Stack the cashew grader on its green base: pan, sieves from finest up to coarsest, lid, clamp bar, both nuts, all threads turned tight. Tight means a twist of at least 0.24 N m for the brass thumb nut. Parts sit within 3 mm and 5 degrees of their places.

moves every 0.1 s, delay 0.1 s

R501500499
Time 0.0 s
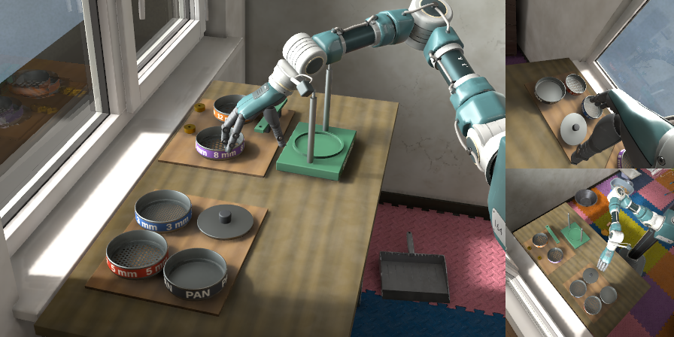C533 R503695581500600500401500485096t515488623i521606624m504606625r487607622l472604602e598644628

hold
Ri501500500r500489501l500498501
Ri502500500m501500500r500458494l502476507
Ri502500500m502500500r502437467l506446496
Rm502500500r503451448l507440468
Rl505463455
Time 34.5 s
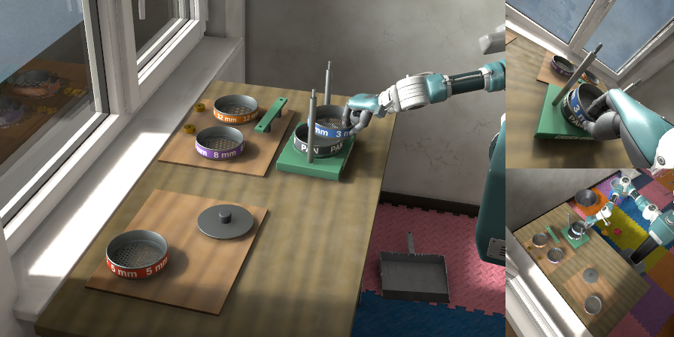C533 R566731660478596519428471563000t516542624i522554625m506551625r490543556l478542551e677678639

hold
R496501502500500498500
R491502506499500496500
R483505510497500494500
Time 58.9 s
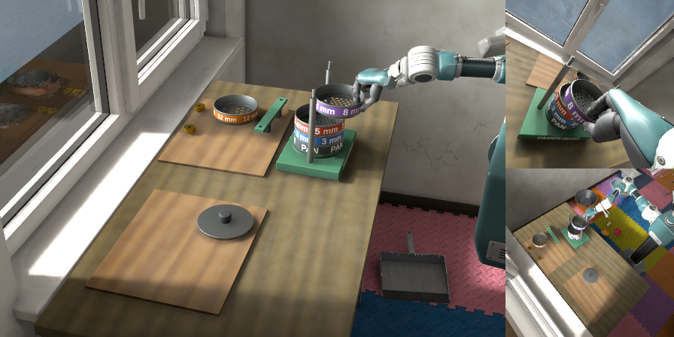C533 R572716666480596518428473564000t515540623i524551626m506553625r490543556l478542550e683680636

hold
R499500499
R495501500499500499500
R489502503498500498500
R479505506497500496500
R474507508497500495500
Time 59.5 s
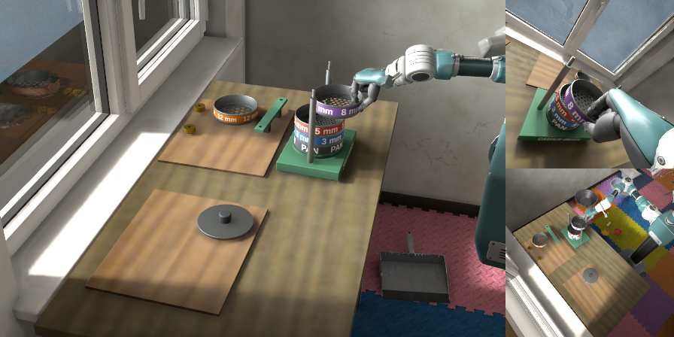C533 R570716666481597516428475564000t515540623i524551626m506553625r490543556l478542550e680680637

R476508507497500495500
R484509505498500496500
R492510502499500498500
R497512500
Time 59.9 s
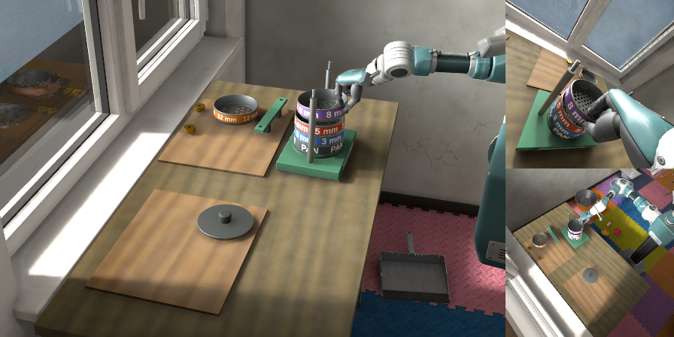C533 R561719669488599512426483565000t515540623i524551626m506553625r490543556l478542550e668680642

R500511499
R501509498
R501505498
hold
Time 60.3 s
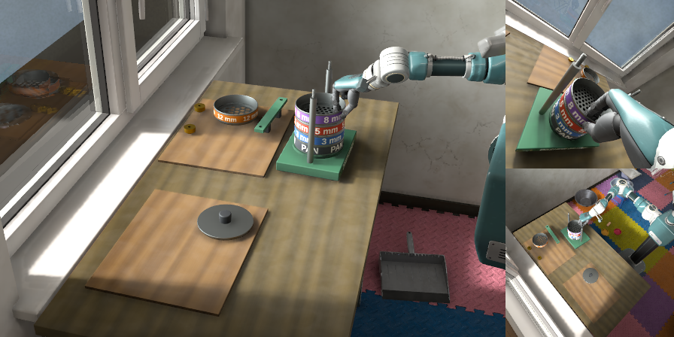C533 R560724670488599512426484565000t515540623i524551626m506553625r490543556l478542550e668680643

hold
Rt505530485i495483492m498484490
Rt502511496i498494498m499494497
R500500499500500501500t500499500i500501500m499500500
Rt500499500i500501500m500501500
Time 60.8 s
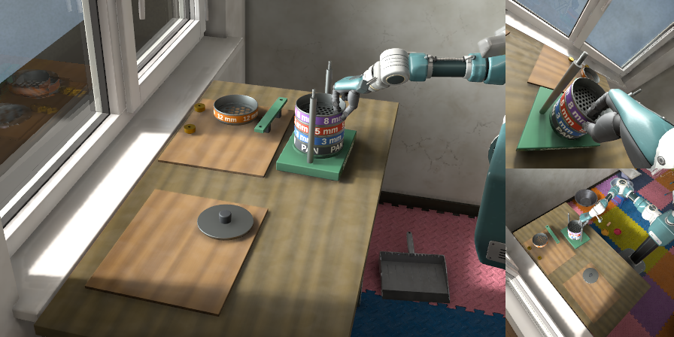C533 R560724670488599512426483565000t515539624i524551626m507553625r490543556l478542550e668680643

Rt500499500i500502500m500502500
Rt500499500i500502500m500502500
R501499499t500495499i501509500m500506499r500499501l500499501
R501498499t500489500i500513499m500511500r500499502l501497503
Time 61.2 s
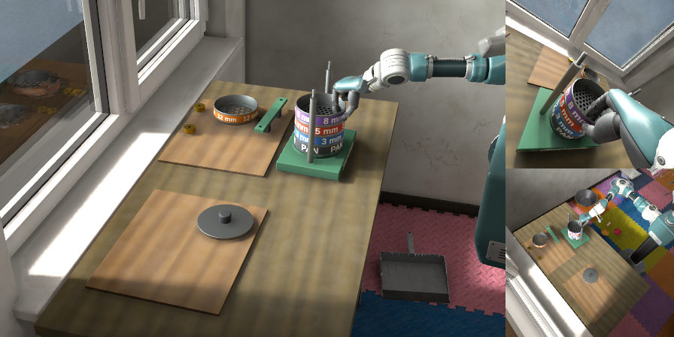C533 R560724670487599512426483565003t515537624i524554626m506555625r490543556l478542550e668680642

R500494499t500489500i500513499m500512500r500498506l500499504
R500488498500500499500r500499504l500499503
R500475499l501500505
R500462499r500500502
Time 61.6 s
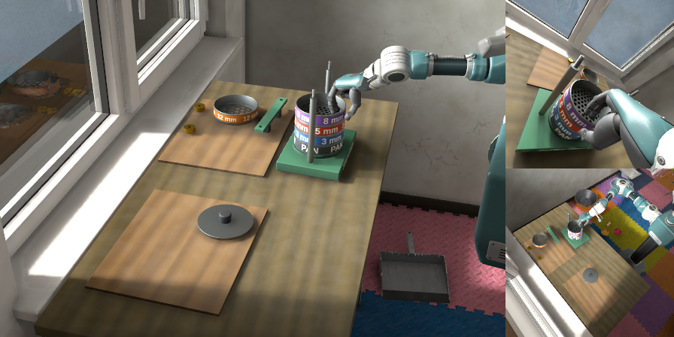C533 R561721670488599512426483565027t515526624i524567625m506567625r490541561l478540554e668680642

R500452499l501500504
R500448498r500500502l500500502
R500450498r500500502
R500456499r500500502l500500501
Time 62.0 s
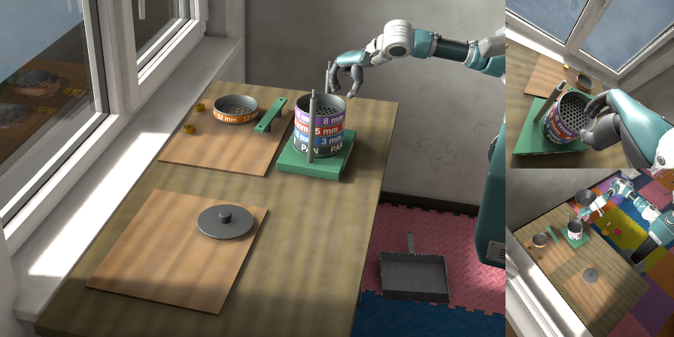C533 R561703670488599512426483565029t515525624i524568625m506568625r490541563l479539559e666678643

R500468499r500500502
R500480499
R500491498
Rr500500501
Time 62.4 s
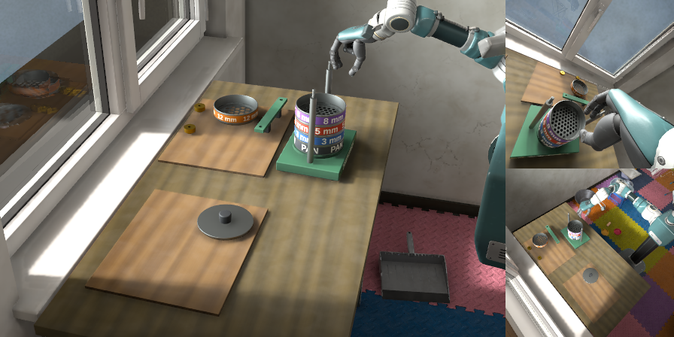C533 R561689670488599511426484565029t515525624i524568625m506568625r490541565l479539560e661677644

hold
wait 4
R501501499
hold
hold
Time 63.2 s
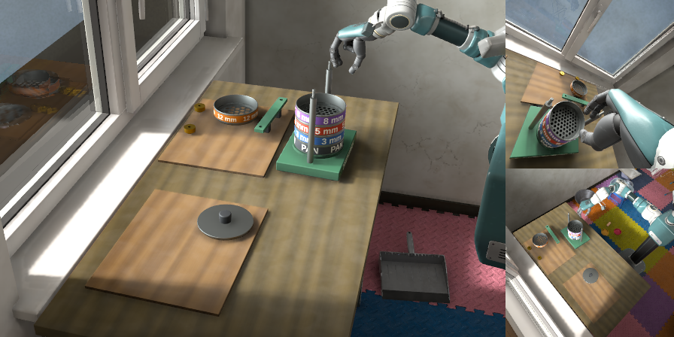C533 R561688670488599511426484565029t515525624i524568625m506568625r490541566l479539560e661677644

hold
B500498501
R500500499 B502494502
B504487504
B506479506
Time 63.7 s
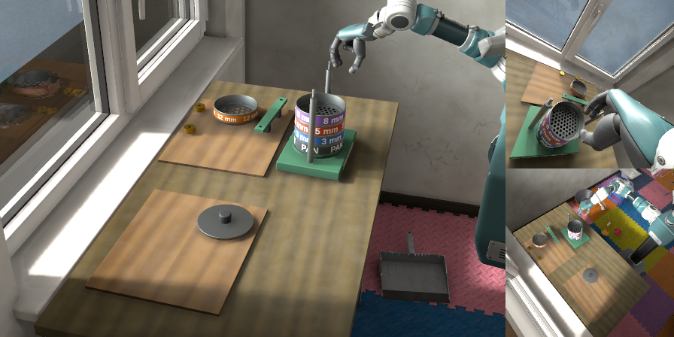C533 R560688670488599512426483565029t515525624i524568625m506568625r490541566l479539560e661677645

B508471509
B510466511
B511461513
B512457514
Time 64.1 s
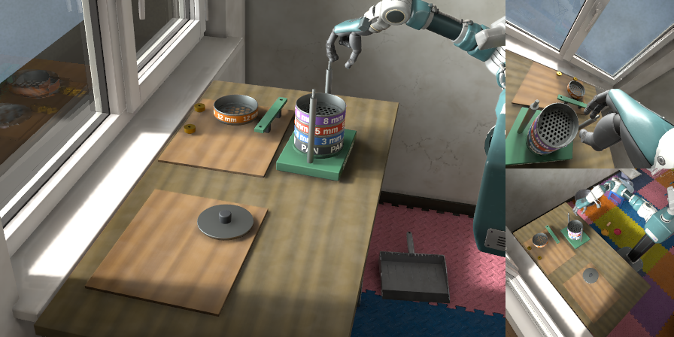C533 R558688680488599511424484563029t515525624i524568625m506568625r490541566l479539560e660677657

B513454515
B514453515
B514452515
B514452515
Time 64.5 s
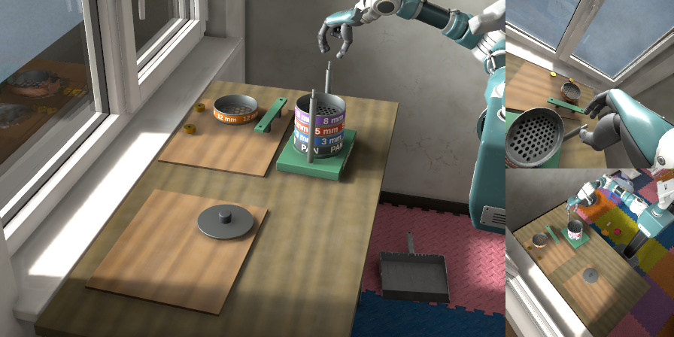C533 R554688696487599511422484560029t515525624i524568625m506568625r490541566l479539560e656677677

B513453515
B512456515
B511459513
B511463512
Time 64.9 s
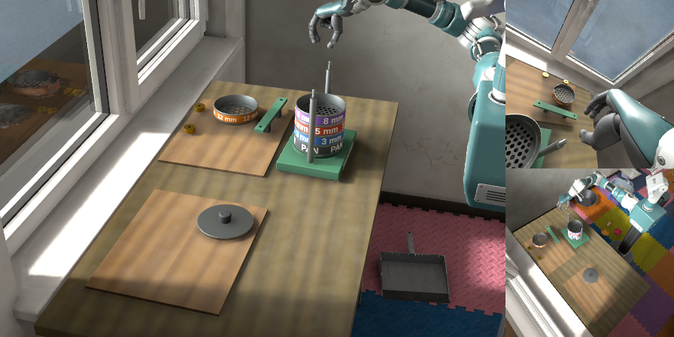C533 R549688711487599510419483557029t515525624i524568625m506568625r490541566l479539560e652677698

B509469510
B507476508
B505483506
B503489503
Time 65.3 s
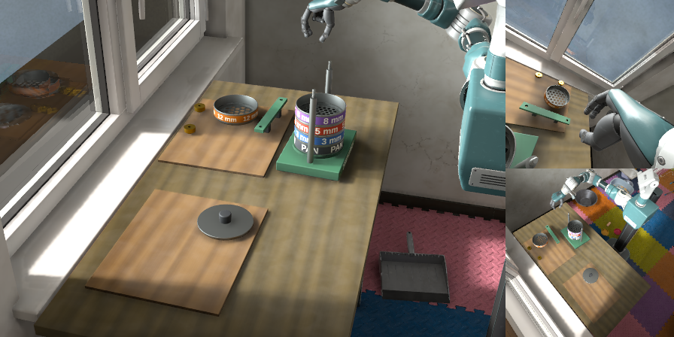C533 R545689723487599510417484554029t515525624i524568625m506568625r490541566l479539560e648677712

hold
hold
hold
hold
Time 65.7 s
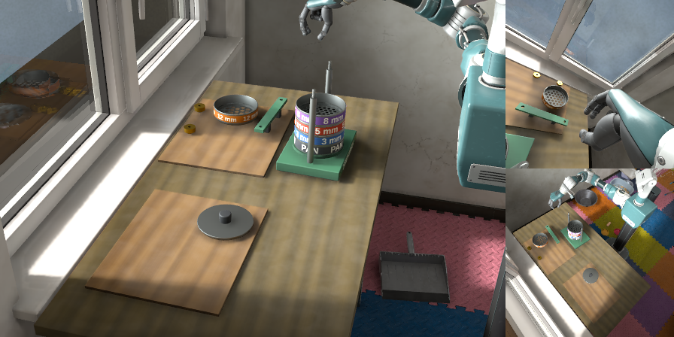C533 R544688725487599510417484554029t515525624i524568625m506568625r490541566l479539560e648677715

hold
R497505500500498500500
R492510501500496501500
R484520504501492501500
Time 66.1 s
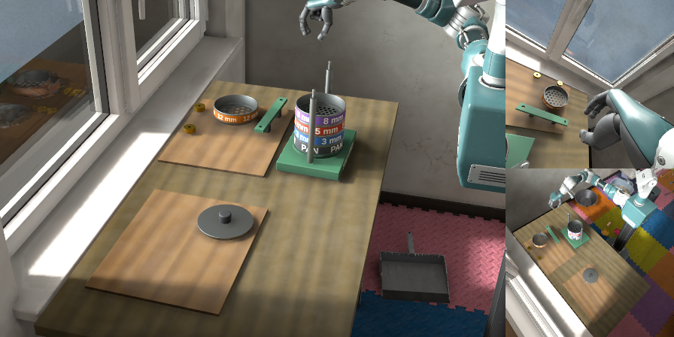C533 R544689725487599510417484553029t515525624i524568625m506568625r490541566l479539560e648677715

R478529506501488502500
R473537508501486502500
R471539509501485503500
R470540509501484503500
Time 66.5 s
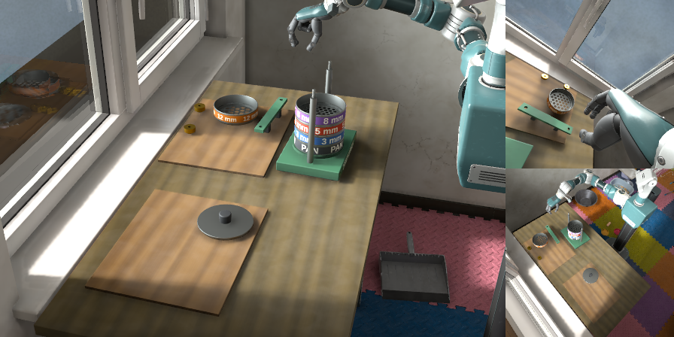C533 R535700728483598508410482540029t515525624i524568625m506568625r490541566l479539560e645678715

R470541510501484503500
R471541510501484503500
R471541509500484503500
R471541509500484503500
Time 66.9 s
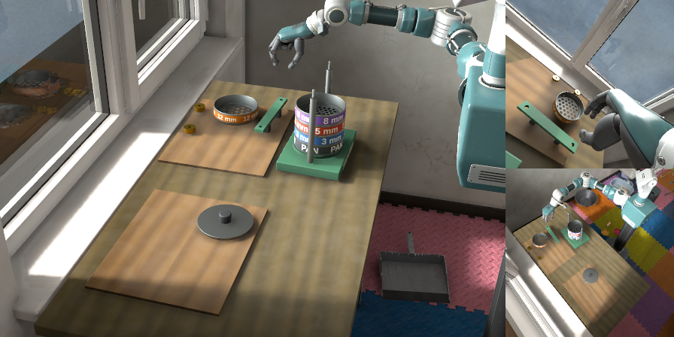C533 R522716732479598504404478518029t515525624i524568625m506568625r490541566l479539560e637682715

R471541510500484503500
R473538509501485503500e461519493
R476534508501487502500e460519490
R483524505501490502500e469517490
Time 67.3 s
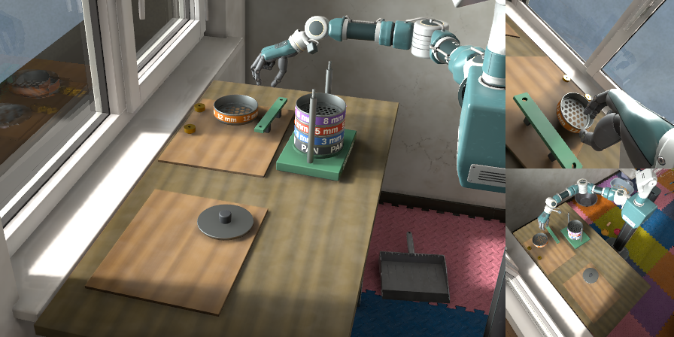C533 R510733736475597498403475496029t515525624i524568625m506568625r490541566l479539560e622689713

R490517503500493501500e478512491
R496507501
hold
hold
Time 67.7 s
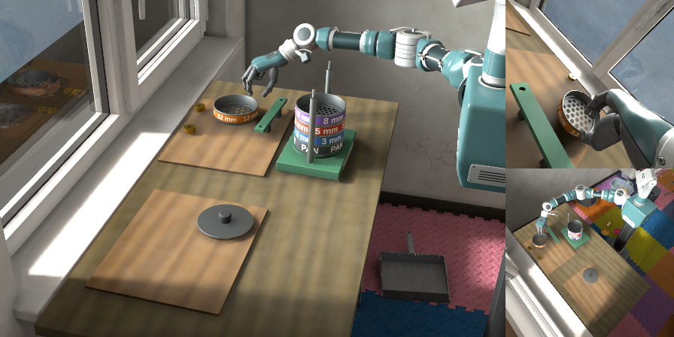C533 R504741738474596495405473486029t515525624i524568625m506568625r490541566l479539560e612694710

hold
R501500499
hold
hold
R502499498
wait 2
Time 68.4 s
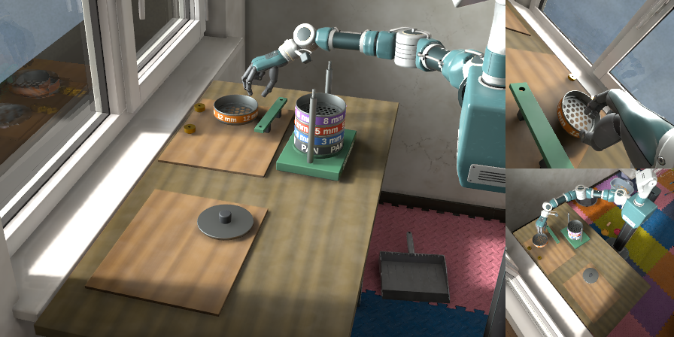C533 R504740738474596496405473486029t515525624i524568625m506568625r490541566l479539560e612694710

hold
R500506499500500501500t500501500i500499500m500498500
R500512499t500504500i500497500m500496500
R500522499m500496500
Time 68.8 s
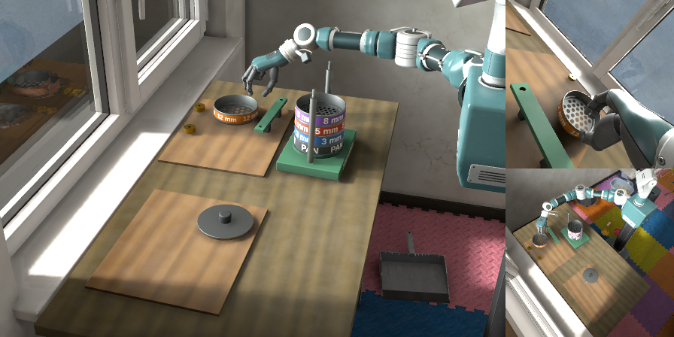C533 R504741738473596496405473486028t515525624i524568625m506568625r490541566l479539560e613694710

R500527499i500496500m500496500
R500525498t500503500i500496500m500496500
R501517499m500496500
R501509498t500503500i500496500m500495500
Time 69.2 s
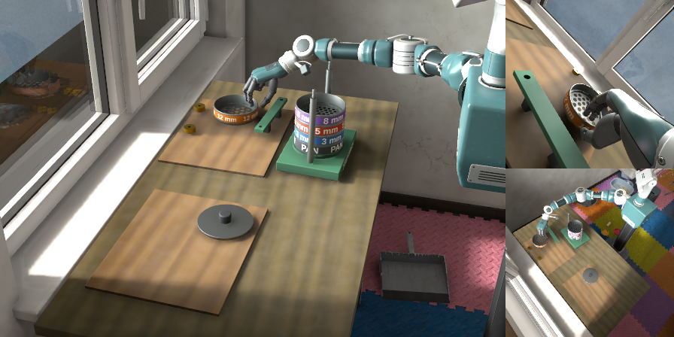C533 R504751738473596496405473486019t515529624i524564625m506563625r490541566l479539560e611699708

Rt500503500i500496500m500495500
Rt500503500i500496500m500495500
Rt500503500i500496500m500495500
Rt500503500i500496500m500495500
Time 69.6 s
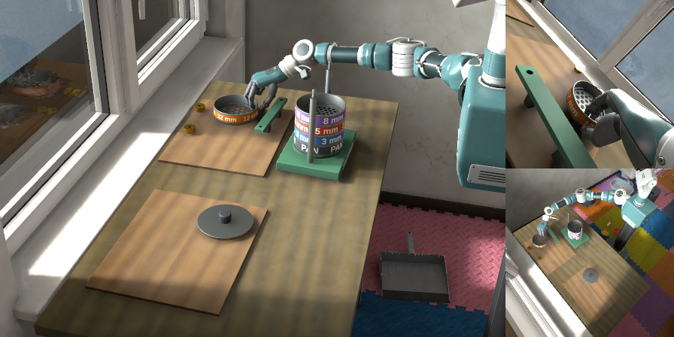C533 R504753738473596496405472486010t515532624i524559625m506557625r490541566l479539560e611700708

Rt499503500i500496500m500495500
Rt499503500i500496500
Rt500504500i500496500m500499500
Rt501506498i499498499m500496498
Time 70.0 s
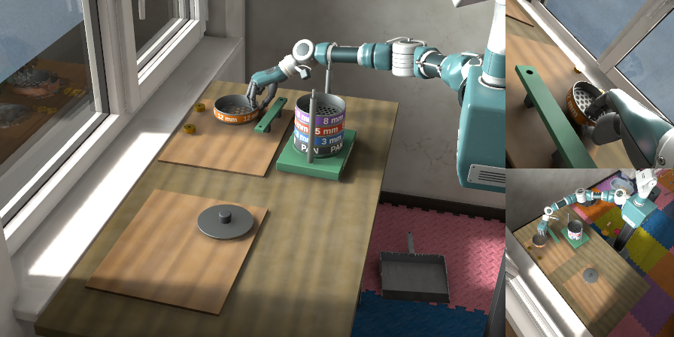C533 R504753738473596496405472486003t515535624i524554625m506552626r490541566l479539560e611700708

Rt502520492i497492496m499489494r500500497l500500498
Rt504532484i496486493m498483490l501500497
Rt505535481i496483491m497481488r500500497
R501498499t505535480i496482491m497480487r500500497l501501497
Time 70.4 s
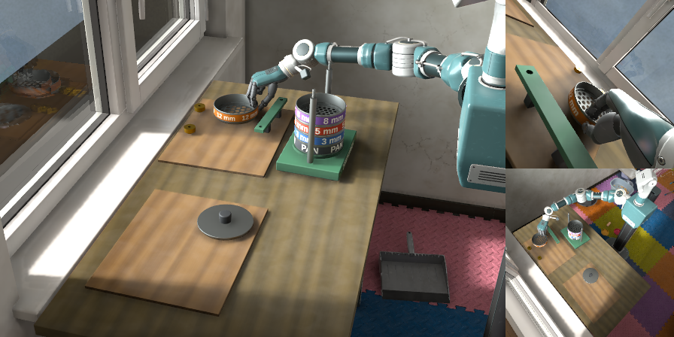C533 R504753738473596496405472486000t515539623i523552624m507550625r490541564l479539558e611700708

R500492499t505535480i496481491r500500497
R500482498t505536480m497479487r500500497l500500498
R501467495t505536479i495481490m497479486r500500497l500500498
R502454490500499500500l500500498e513476508
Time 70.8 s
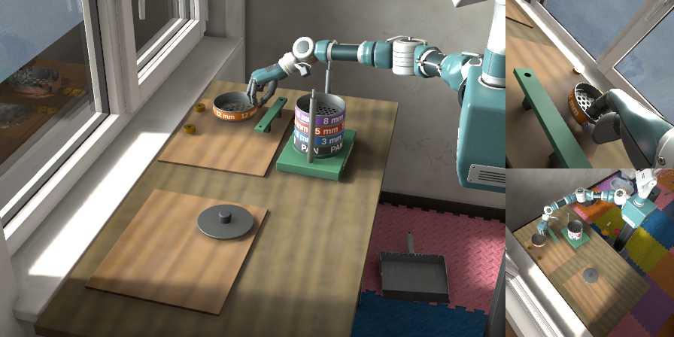C533 R504750738473596496405473486000t515539623i523552625m506550625r490540560l479540555e611699708

R504447482r500501497l500501498
R505447475t505537478l500501498
R508451467
R511456462r499501499l500501499
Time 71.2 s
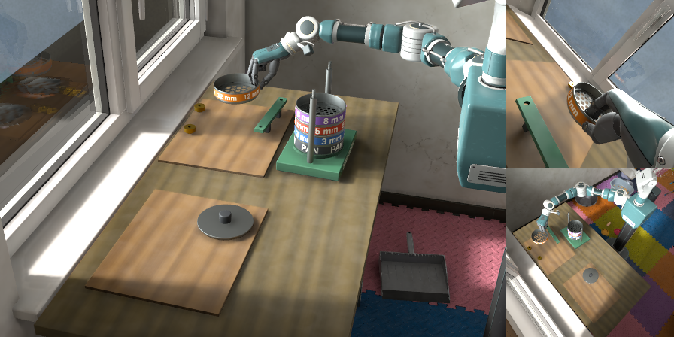C533 R505730731473596496405473485000t516539623i524551625m507550625r490541557l479541552e618689712

R515461457
R519465455
R524470454
R529475455
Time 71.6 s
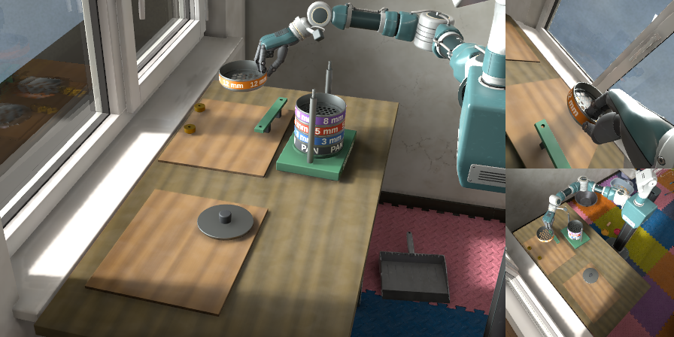C533 R512713715473596496405473485000t516539623i524551625m507550625r490542556l478542551e628683714

R535480457
R541484460
R546489465
R550493469
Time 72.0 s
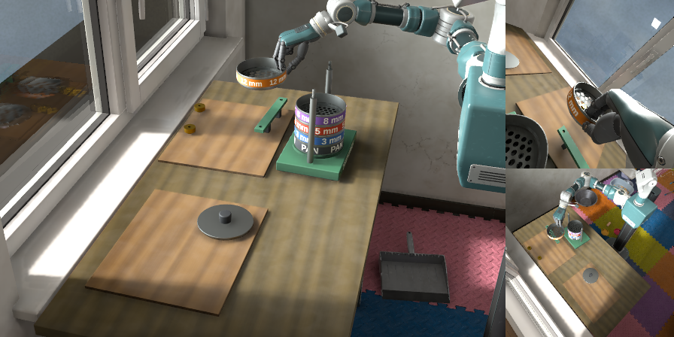C533 R526704698473596496405473485000t516539623i524551625m507550625r490542556l478542551e641680715

R553498473
R555502476
R556506479e557499483
R556508481e558501478
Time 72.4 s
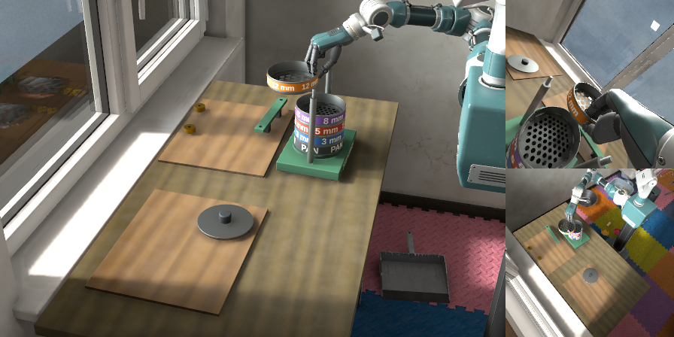C533 R547703687473596496405473486000t516539623i524551625m507550625r490542556l478542551e662678712

R553510482t505537479m497478485r500501499e557502474
R549510482e552502471
R537509485
R523506490
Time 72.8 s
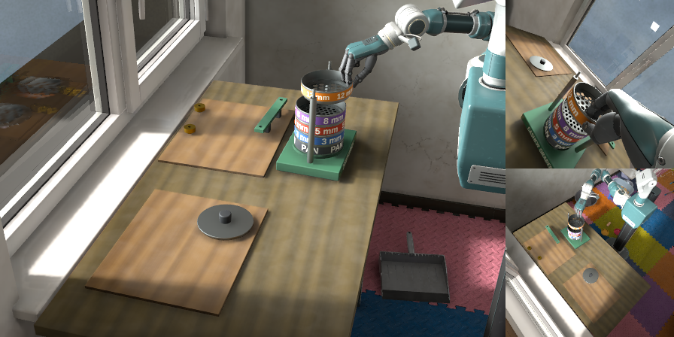C533 R569707680473596496405473486000t515539623i524551625m506550625r490543556l478542551e685679702

R510504496
R503502498500500500500
hold
hold
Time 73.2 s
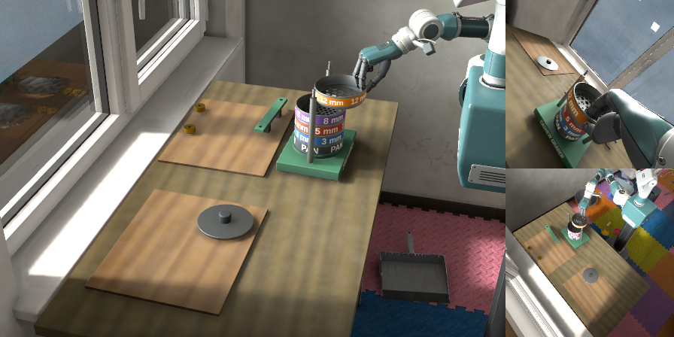C533 R576708678473596496405473485000t515539623i524551625m506550625r490543556l478542551e692679697

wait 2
R499501499
hold
R499501500
hold
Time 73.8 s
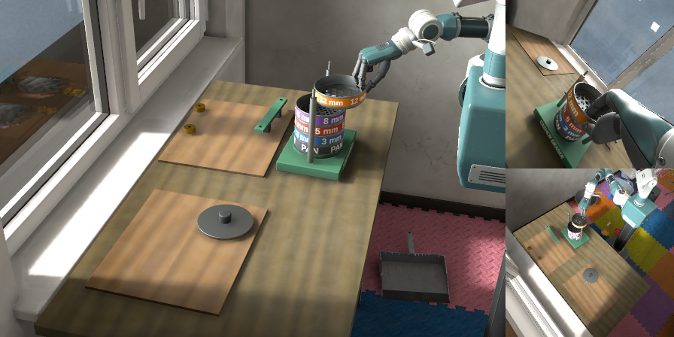C533 R575708678473596496405473486000t515539623i524551625m506550625r490543556l478542551e691679697

hold
hold
R495502500
R489503502501500499500
R480505505501500497500t504536479i495482491m497478484
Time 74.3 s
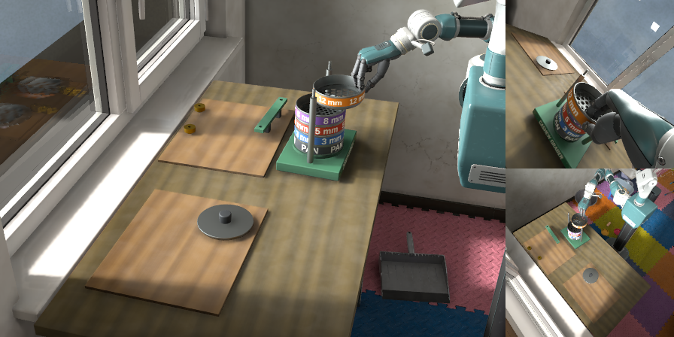C533 R574709678473596496405473486000t515539623i524551625m506550625r490543556l478542551e691679698

R474507507501500497500
R476509507501500498500
R483510505501500498500
R491511501i497480490
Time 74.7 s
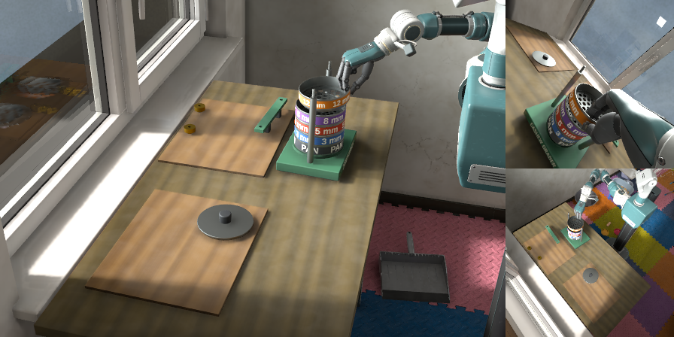C533 R565712681477597497404477485000t515539623i522552625m506550625r490543556l478542551e680678705

R497513499
R500511499
R501509499
R500507499
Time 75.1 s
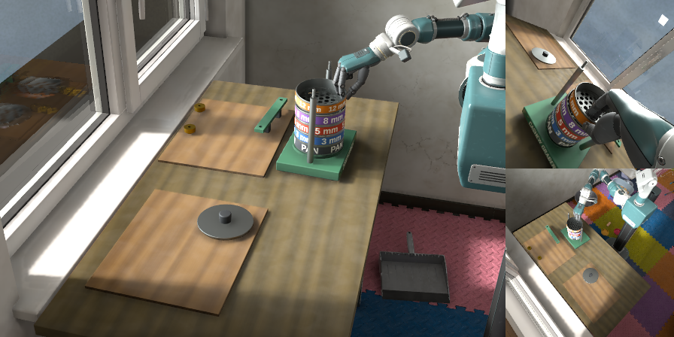C533 R564716682478597497404477485000t515539623i522552625m506549625r490543556l478542551e677678706

R499503498
hold
hold
hold
R500496499
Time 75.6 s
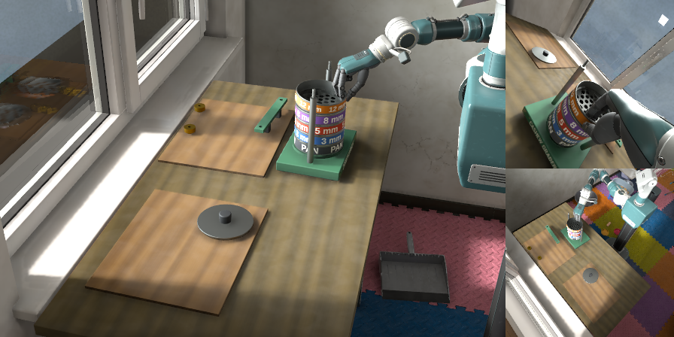C533 R563717681478597498404478485000t515539623i522552625m506549625r490543556l478542551e677678706

R500490499
R500488499
R500491498t503536480i497481490m497479486
R501498498
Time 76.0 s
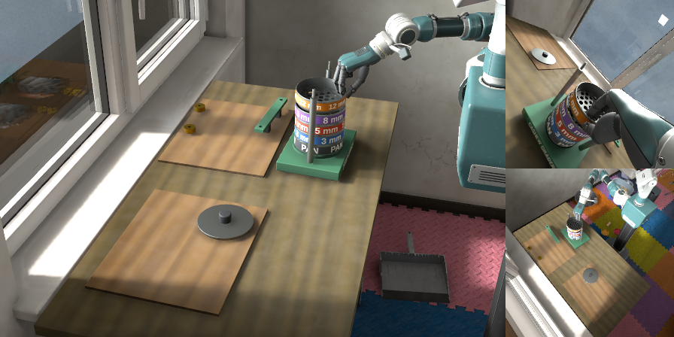C533 R564714681478597497404478485000t515539623i522552625m506549624r490543556l478542551e677678706

R501504498
R501508499i496483491m497478485
R501509499
R501509499
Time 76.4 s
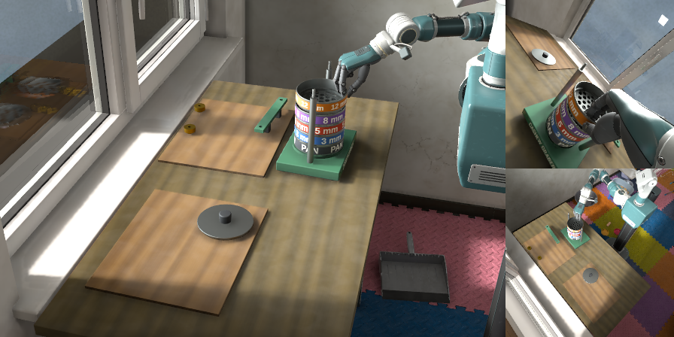C533 R564714681478597498404478485000t515539623i523551625m506550625r490543556l478542551e677678706

R501507499
R501504499t503537479i495485492
R500502499
hold
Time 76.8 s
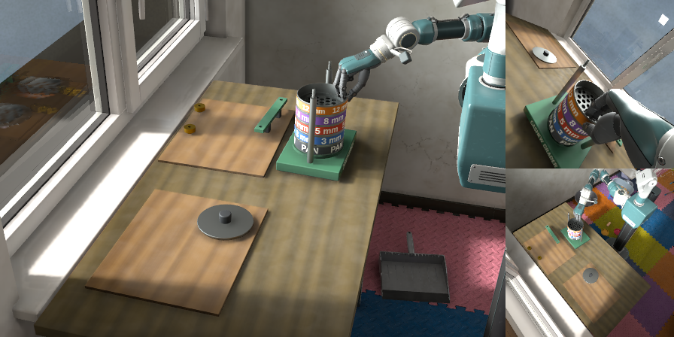C533 R564717681478597497404478485000t515539623i525551624m506550625r490543556l478542551e678677706

Ri493488494
R500501499
R499501501i494486493m497477484
R498501504t505536480i495483491
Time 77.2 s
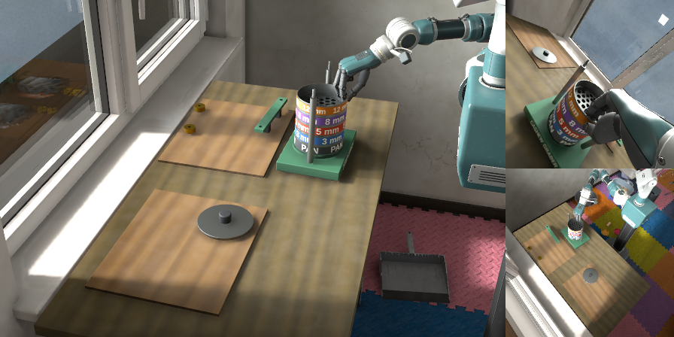C533 R564717681478597497404478485000t514539623i524551625m506550625r490543556l478542551e678677706

R498501503i494485492
R499501501i493488494m497477483
hold
hold
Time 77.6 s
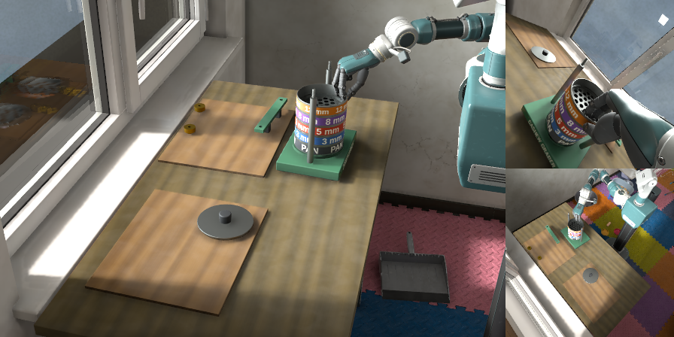C533 R564717683478597497404478485000t513539623i527549624m506551626r490543556l478542551e677677706

R499501501t506537479
R498501503
Rt507537479i493487493m497476483
hold
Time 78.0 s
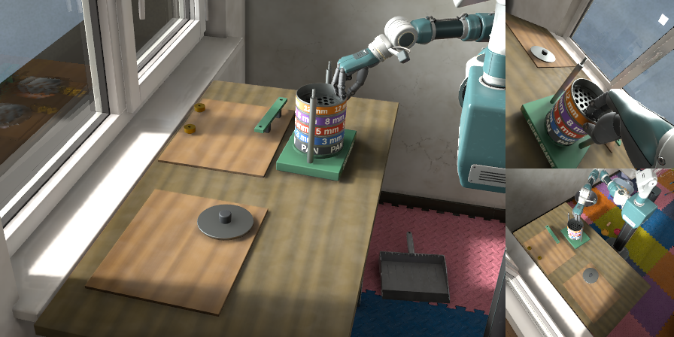C533 R563717683478597497404478485000t514539623i527550624m506551625r490543556l478542551e677677706

R500501499
hold
Ri494485493
hold
Rt506528487i496489495m498481488
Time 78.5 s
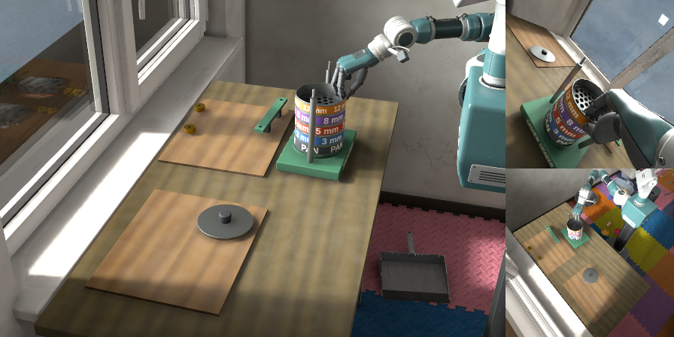C533 R563717684478597497404478485000t513539623i524550624m506551626r490543556l478542551e677677706

Rt502510497i501495498m499493497
Rt500499500i503500500m500501500
R500501499500501501500t500499500i502501500m500501500
Rt500499499i501502499m500502499
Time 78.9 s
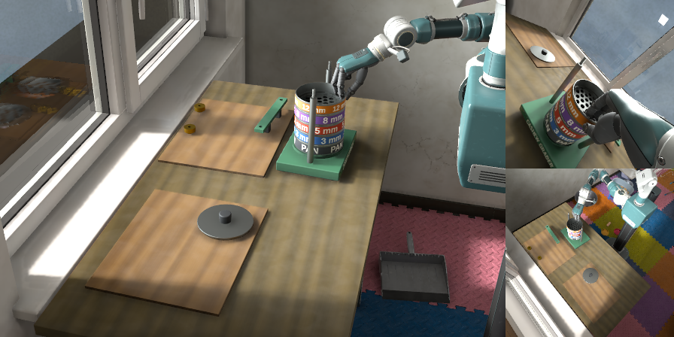C533 R563717684478597497404478485000t514537624i524551625m506551626r490543556l478542551e677677706

R500501499500500500500t500499499i501502499m500502499
R500500499t500495500i501506500m500507500r500499501l500499501
R500499499t501488501i500512501m500514500r500497503l500500503
R500498498t501485501i500516501m500517500r500498506l501498505
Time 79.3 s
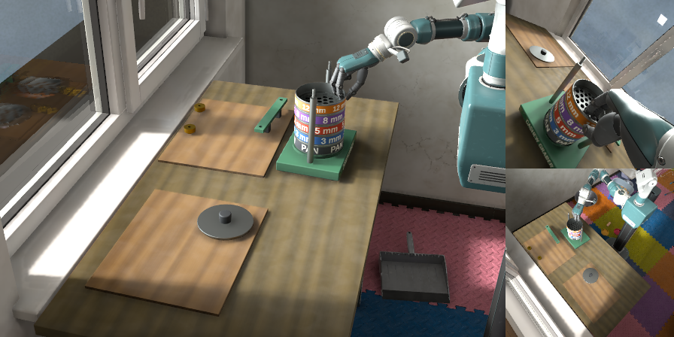C533 R563717684477597497404477486005t513535623i526555624m506555625r490542556l478542551e677677706

R500494498t501483501i499518501m500517500r500499504l500499503
R500487498t501485501i499517501m500515500r500500503l501498503
R498477499500501499500t501492500r500501504l501499503
R495469498500502499500t500497500i499505500l501499503
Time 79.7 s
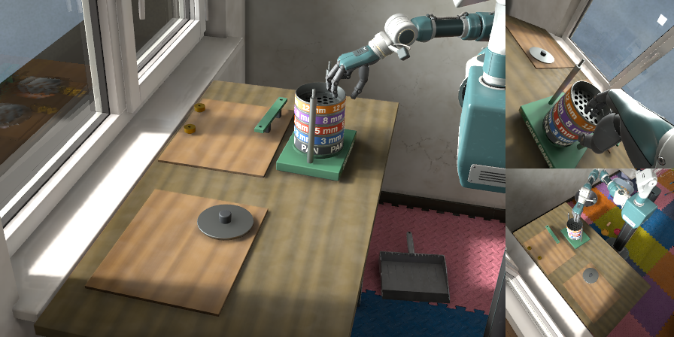C533 R563714684477597497404477485046t515516625i525576626m506577626r490540561l478540556e677677706

R484467495500505499500r500500502
R473468492500508498500r500500502l500500501
R461472487500510498500
R455476482500511498500r500500501
